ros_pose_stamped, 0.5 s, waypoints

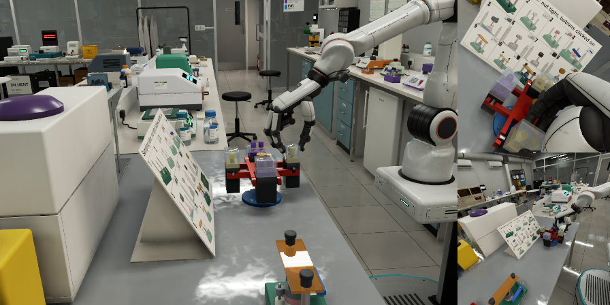R 540 77 1013, -1 2 -100, 100 -4 -1, 34, tips 21 37 176, 34 93 177, 9 93 177, -14 61 79, -31 59 72. Base. Camera 839 1198 1374, -10 -94 -31, -99 11 -2
pose: {position: {x: 0.5401, y: 0.0766, z: 1.0132}, orientation: {x: -0.722, y: -0.692, z: -0.003, w: 0.010}}
gripper: {position: 0.0344}
thumb: {thumb_x: 0.0209, thumb_y: 0.0371, thumb_z: 0.1759}
index: {index_x: 0.0341, index_y: 0.0925, index_z: 0.1774}
middle: {middle_x: 0.0090, middle_y: 0.0930, middle_z: 0.1773}
ring: {ring_x: -0.0141, ring_y: 0.0614, ring_z: 0.0795}
little: {little_x: -0.0313, little_y: 0.0595, little_z: 0.0723}
base: {forward: 0.0000, left: 0.0000, turn_left: 0.000}

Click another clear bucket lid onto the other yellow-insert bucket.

pose: {position: {x: 0.5402, y: 0.0776, z: 1.0064}, orientation: {x: -0.722, y: -0.692, z: -0.003, w: 0.010}}
gripper: {position: 0.0193}
thumb: {thumb_x: 0.0241, thumb_y: 0.0678, thumb_z: 0.1663}
index: {index_x: 0.0317, index_y: 0.0775, index_z: 0.1731}
middle: {middle_x: 0.0080, middle_y: 0.0783, middle_z: 0.1719}
ring: {ring_x: -0.0143, ring_y: 0.0618, ring_z: 0.0791}
little: {little_x: -0.0306, little_y: 0.0589, little_z: 0.0721}
